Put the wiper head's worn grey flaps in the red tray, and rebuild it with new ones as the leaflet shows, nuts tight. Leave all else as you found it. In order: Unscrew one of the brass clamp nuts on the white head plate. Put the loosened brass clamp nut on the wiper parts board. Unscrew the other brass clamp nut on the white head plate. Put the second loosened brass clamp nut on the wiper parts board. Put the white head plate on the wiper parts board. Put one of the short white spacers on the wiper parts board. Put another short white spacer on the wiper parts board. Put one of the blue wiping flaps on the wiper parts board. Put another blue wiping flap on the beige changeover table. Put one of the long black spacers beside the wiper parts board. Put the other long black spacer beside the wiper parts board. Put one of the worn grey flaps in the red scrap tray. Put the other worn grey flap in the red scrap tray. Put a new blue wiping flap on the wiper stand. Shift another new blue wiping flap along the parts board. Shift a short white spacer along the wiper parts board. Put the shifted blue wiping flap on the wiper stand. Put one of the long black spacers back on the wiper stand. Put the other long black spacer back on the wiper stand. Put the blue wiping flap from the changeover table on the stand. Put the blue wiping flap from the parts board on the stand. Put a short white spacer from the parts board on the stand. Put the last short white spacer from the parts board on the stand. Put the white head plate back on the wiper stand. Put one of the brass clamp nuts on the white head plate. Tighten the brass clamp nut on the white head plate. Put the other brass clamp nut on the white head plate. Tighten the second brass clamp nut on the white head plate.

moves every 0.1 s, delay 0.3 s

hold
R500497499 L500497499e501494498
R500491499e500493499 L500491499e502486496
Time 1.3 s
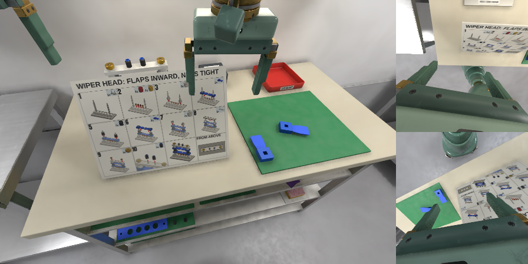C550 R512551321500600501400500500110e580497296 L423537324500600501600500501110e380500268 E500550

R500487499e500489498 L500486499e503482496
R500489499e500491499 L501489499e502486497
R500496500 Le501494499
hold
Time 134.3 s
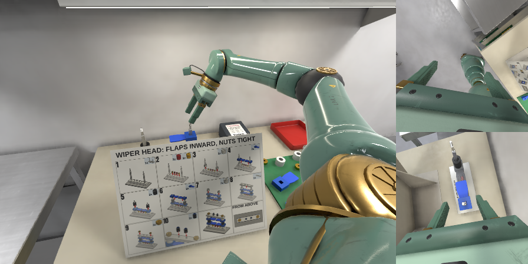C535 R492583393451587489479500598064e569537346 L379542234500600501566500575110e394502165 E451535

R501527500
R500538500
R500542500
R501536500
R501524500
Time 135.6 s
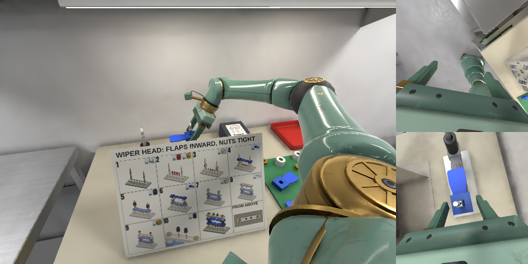C535 R493605393451587489479500598063e567543347 L379542234500600501566500575110e394502165 E451535

R500499500500500500490
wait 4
R500487500
R500473500
R501461500
R501454500
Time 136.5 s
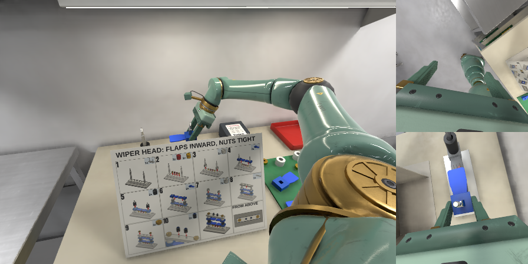C535 R493605393452587489479500598043e567542347 L379542234500600501566500575110e393502165 E451535

R504454499
R511461497500500500500
R527473494
R543487491
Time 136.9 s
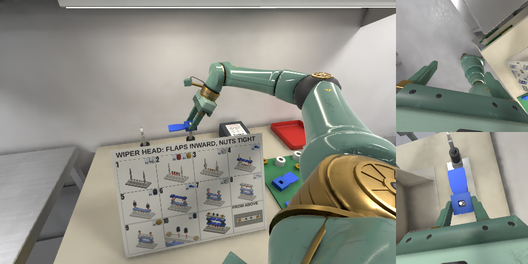C535 R493590393451587489479500598043e569539346 L379542234500600501566500575110e393503165 E451535

R553504489
R555519488500499500500
R550534489
R543545490
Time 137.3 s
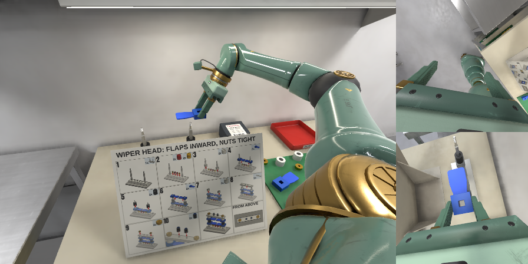C535 R504579391451587490479500598043e578538342 L379542234500600501566500575110e394503165 E451535

R534552492e518511484 Le500500500
R526556494e510510490
R518556497
R512554498
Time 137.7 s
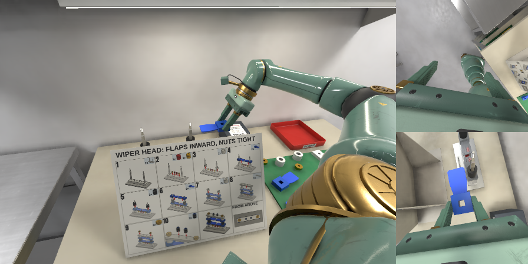C535 R525592386451587489478500598043e592543332 L378542234500600501566500575110e393503165 E451535

R506542499
R503529499
R502514499
R501504500
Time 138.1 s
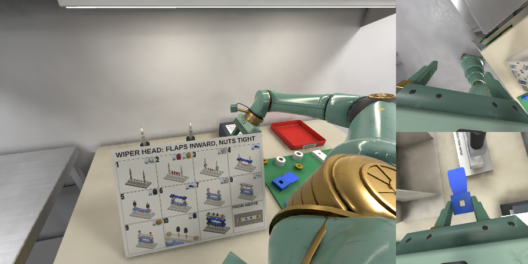C535 R533616384451587489478500598043e593545330 L379542234500600501566500575110e393502165 E451535

hold
hold
hold
hold
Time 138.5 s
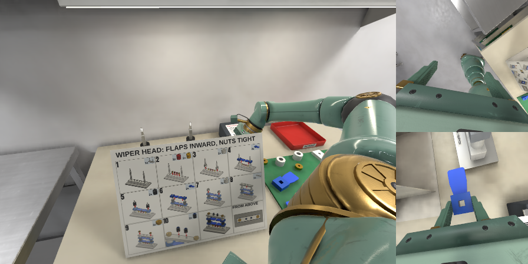C535 R534624384451587489478500598043e591545332 L379542234500600501566500575110e394502165 E451535

hold
R499499499
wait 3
R500509500
R500519500
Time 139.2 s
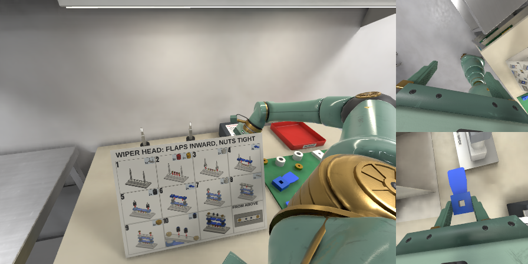C535 R534624384451587489478500598043e591545332 L379542234500600501566500575110e394502165 E451535

R500525500
R501525500
R501521500
R501515500
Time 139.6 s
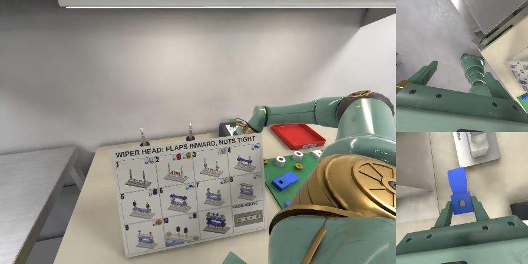C535 R534630384451587489478500598043e589545334 L379542234500600501566500575110e394502165 E451535

R501508500
R500502499
hold
hold
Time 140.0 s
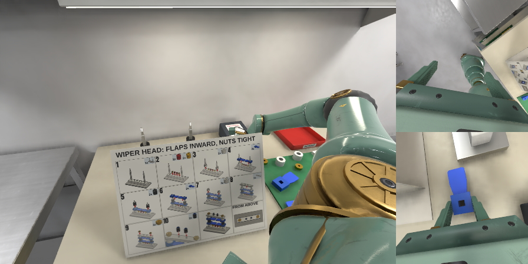C535 R534638384451587489478500598043e584546337 L379542234500600501566500575110e394502165 E451535

R500501499500500500521
hold
hold
hold
hold
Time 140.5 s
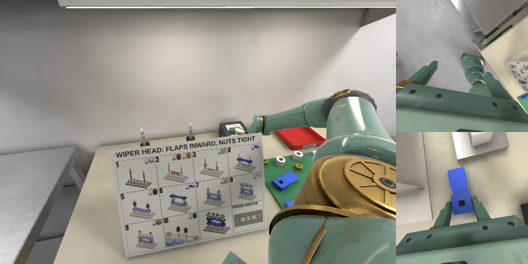C535 R534638384451587489478500598064e584546338 L379542234500600501566500575110e394502165 E451535

hold
R499487500
R498473500
R493458499
R488447499
R482442499
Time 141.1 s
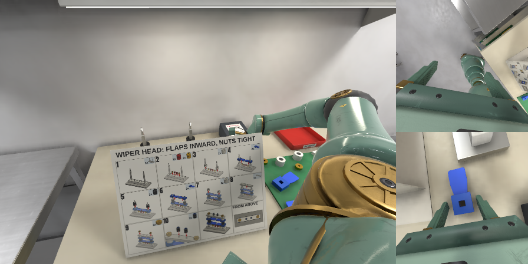C535 R534636384451587489478500598064e585546337 L379542234500600501566500575110e394502164 E451535

R477441499
R470444499
R464447499499500500503
R457453499
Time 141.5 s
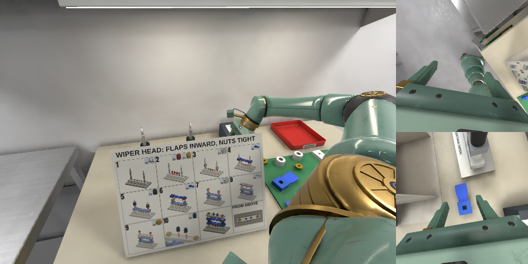C535 R528612384451587490479499598064e592544331 L379542234500600501566500575110e393502165 E451535

R451459499500499500493
R446467499
R443474499
R440481499
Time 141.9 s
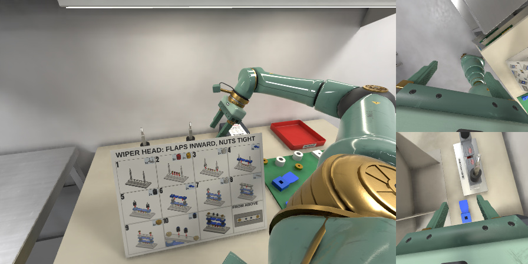C535 R511590384451587490479500598066e585541337 L379542234500600501566500575110e393502165 E451535

R438488499
R437495499500501501500
R437501499500501501503e449492514
R440506499
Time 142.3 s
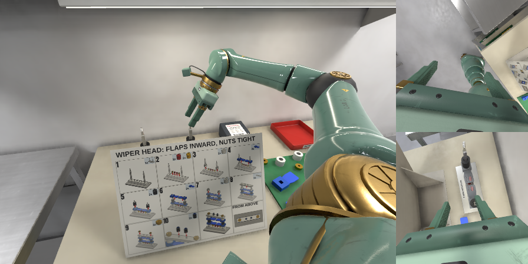C535 R489581384452587489478500598059e572538345 L379542234500600501566500575110e394502165 E451535

R445508499501500500494
R457508499
R472506499500501501500
R487504500
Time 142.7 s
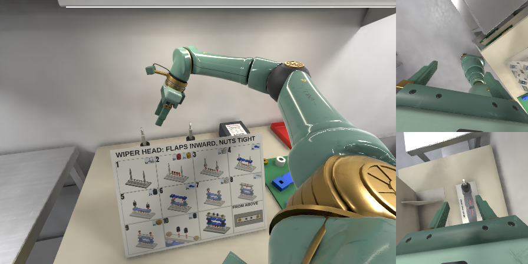C535 R462580384451587489479501598062e550535351 L379542234500600501566500575110e394502165 E451535

hold
hold
hold
R500500500
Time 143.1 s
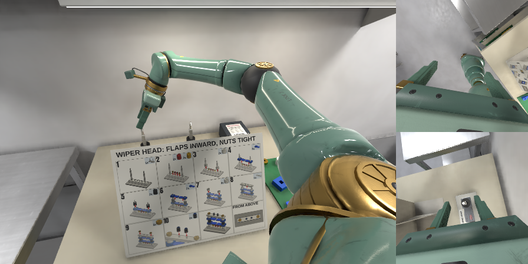C535 R448583383451587489479501598056e537536352 L379542234500600501566500575110e394502165 E451535

hold
hold
hold
hold
hold
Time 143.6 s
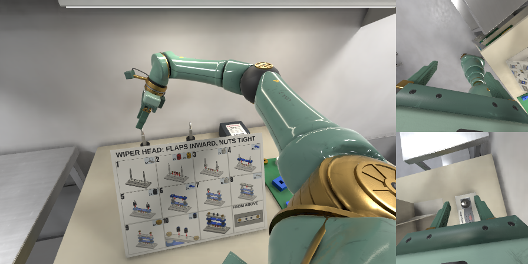C535 R448583384451587489479500598056e537536352 L379542234500600501566500575110e394502165 E451535

R501499500
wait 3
R501511500
R501524500
R501535500
R501542500
R500543499
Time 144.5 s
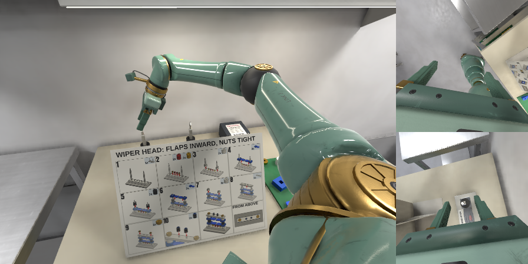C535 R449587384451587489479500598056e537537352 L379542234500600501566500575110e394502165 E451535

R500539499
R501530500
R501521500
R500510500
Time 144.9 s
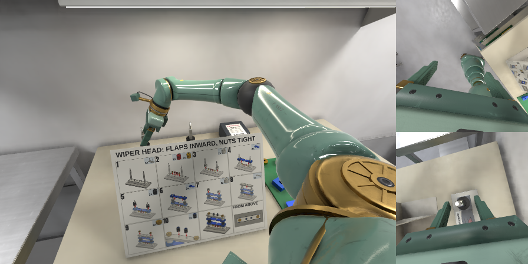C535 R449606384451587489479501598056e536546352 L379542234500600501566500575110e394502165 E451535

R500503500
hold
R500499499500500500460
R501499499500500500460
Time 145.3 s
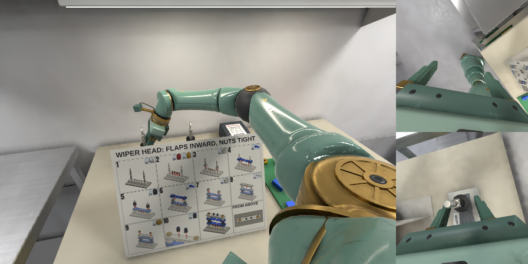C535 R449612384451587489479500598056e535549351 L379542234500600501566500575110e394502165 E451535

R501499500500500500460
hold
hold
R500500500501500500466
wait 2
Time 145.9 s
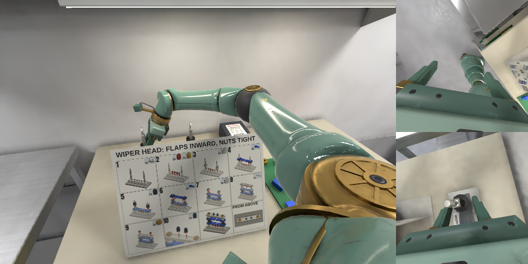C535 R449612384451587489479501598034e535549351 L379542234500600501566500575110e394502165 E451535

hold
hold
R500488500
R500475500
R500462500
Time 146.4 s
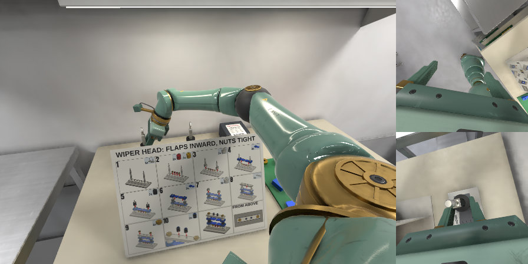C535 R449612384451587490479500598033e535549351 L379542234500600501566500575110e394502165 E451535

R500455500
R500452500
R501453500
R504460500500501500500
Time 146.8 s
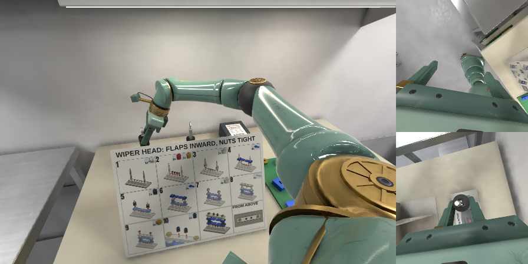C535 R449600384451587490479500598033e536545352 L379542234500600501566500575110e394502165 E451535

R510468501500503500500
R526478504500508500500
R541486507500514500500
R554493509499518500500
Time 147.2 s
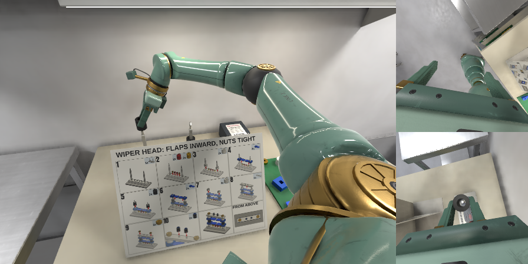C535 R451581384451587491481500598033e540535352 L379542234500600501566500575110e394502165 E451535

R559496510499519500500
R561500510500520500500
R561503510500520499500
R562506510499520499500
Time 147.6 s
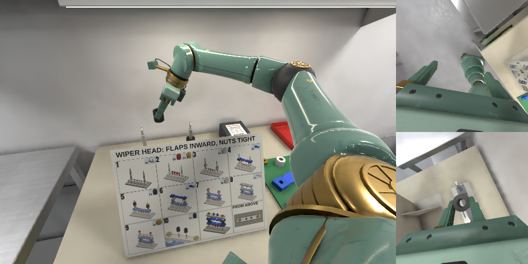C535 R472576388450586503506500600033e561535348 L379541234500600501566500575110e393502165 E451535

R562508510499520499500
R562511510500520500500
R561513510500520500500
R560515509500520499500e532512473 Le500500499
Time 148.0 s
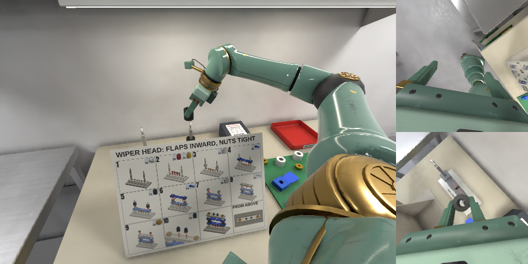C535 R499579392453587518536500593033e582540339 L379542234500600501566499575110e394502165 E451535

R559517509500520499500e528513473
R558521509500519500500e524512473
R558524509500519500500e521510474
R556527509500518500500e518507476
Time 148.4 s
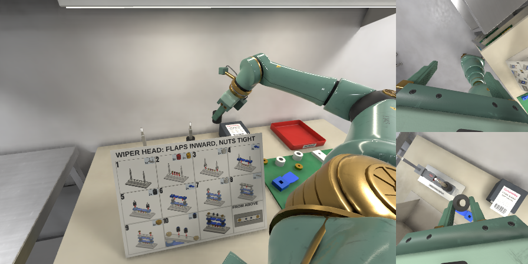C535 R521584395459586530559500581033e593543330 L379542234500600501566499575110e393503165 E451535

R554530508500518499500e514507479
R551534507500517499500e511508482
R548537507500516500500e508509485
R542540506500514500500e505510489
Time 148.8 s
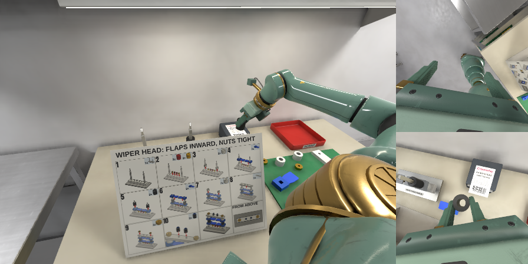C535 R546596399469586539579500561033e603548319 L379542234500600501566500575110e393502165 E451535

R535540505500511500500e502509494
R525533503500508500500e500508498
R515522502501505499500
R506511501
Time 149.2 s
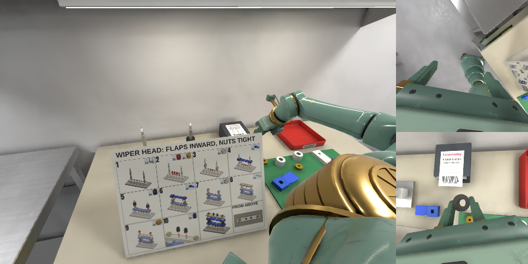C535 R566613402479587545591501542033e606552312 L379542234500600501566500575110e393502165 E451535

R502503500500501500500
hold
hold
R499499500
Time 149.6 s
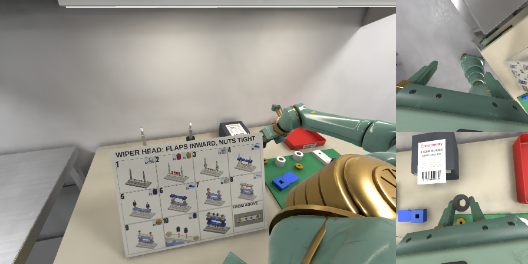C535 R572621402482587547593500536033e606554312 L379541234500600501566500575110e394502165 E451535

hold
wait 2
R500509500
R500519500
R500525500
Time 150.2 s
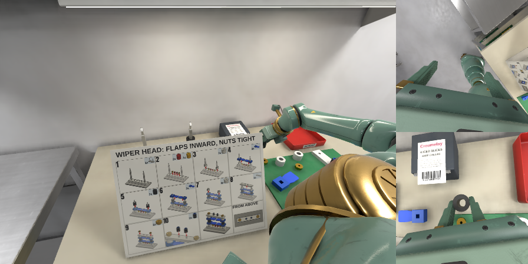C535 R572621402482587546593500536033e606554312 L379541234500600501566500575110e394502165 E451535

R501526499e496509503
R500521499e496509503
R500514499e497504503
R500507499
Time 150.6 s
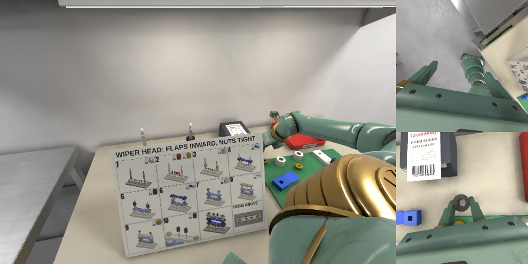C535 R572631402482587546593500536033e605556314 L379541234500600501566500575110e394502165 E451535

hold
hold
hold
R500501500500500500523
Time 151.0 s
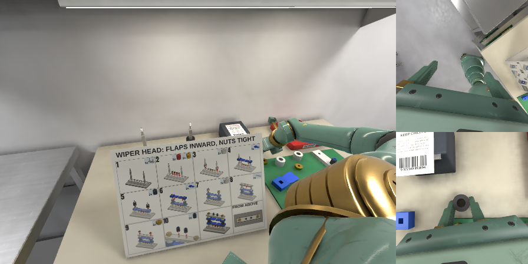C535 R571635403482586547593500536033e604557315 L379542234500600501566500575110e393503165 E451535

hold
hold
hold
hold
hold
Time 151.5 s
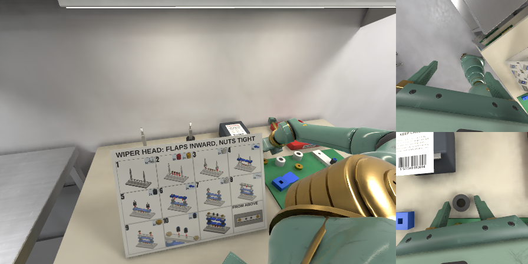C535 R571635402482586547593500536056e604557315 L379542234500600501566500575110e393503165 E451535

R500489499
R499477499500499500500
R490471498499494500500
R477469497500488500500
R463466496500482500500e498492506
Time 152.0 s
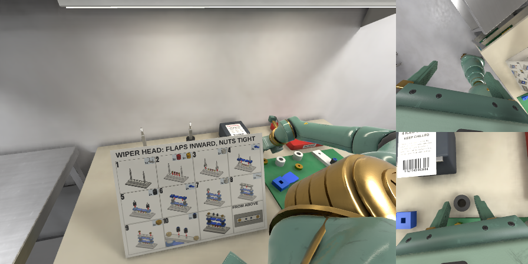C535 R571630402482586547593500537056e605556313 L379542234500600501566500575110e393503164 E451535

R453465495500477500500e495493510
R448466495500474500500e491491516
R447467494500473500500e488491519
R446468493499473500500e483491524
